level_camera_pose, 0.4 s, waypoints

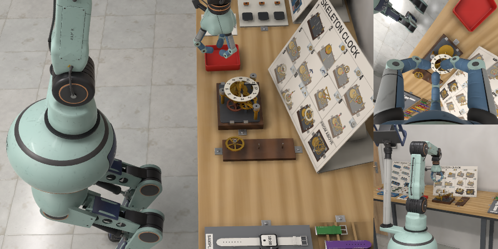R 42 1121 1267, -3 100 1, 98 3 19, 22, tips 0 -19 132, 16 10 133, -16 9 133. Base. Camera 1315, -3 75 66, 100 4 0
R510780567497600501598503519022t500500500i500500500m500500500 B500500500

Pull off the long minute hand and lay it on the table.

R527799557500600500600500499022m500501500
